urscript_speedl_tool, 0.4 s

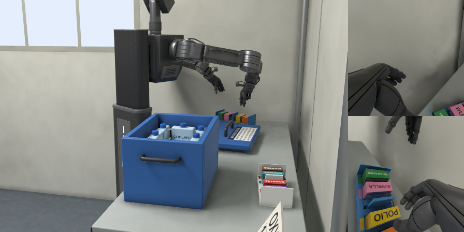R 402 451 2215, -4 100 0, -5 0 100, 27, tips 13 19 105, 20 59 106, 5 57 105, -8 34 55, -18 32 50. L 281 396 2361, 31 93 -18, -51 0 -86, 81, tips 13 11 103, 18 -90 104, 3 -90 105, -10 -90 102, -24 -88 86. Base. Camera 580, 0 23 97, 100 0 0

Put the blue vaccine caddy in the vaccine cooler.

speedl(in_tool([0.036, 0.039, 0.005, 0.05, 0.05, -0.69]), a=5) # right
rq_move(199) # right
set_thumb([0.000, 0.002, 0.002]) # right
set_index([0.000, 0.001, 0.002]) # right
set_middle([0.000, 0.003, 0.002]) # right
set_ring([0.000, 0.001, 0.002]) # right
set_little([-0.001, 0.002, 0.000]) # right
speedl(in_tool([0.000, 0.000, 0.000, 0.00, 0.00, 0.00]), a=5) # left
rq_move(0) # left
set_thumb([0.000, 0.000, 0.000]) # left
set_index([0.000, 0.000, 0.000]) # left
set_middle([0.000, 0.000, 0.000]) # left
set_ring([0.000, 0.000, 0.000]) # left
set_little([0.000, 0.000, 0.000]) # left
set_base([0.000, 0.000, 0.000])
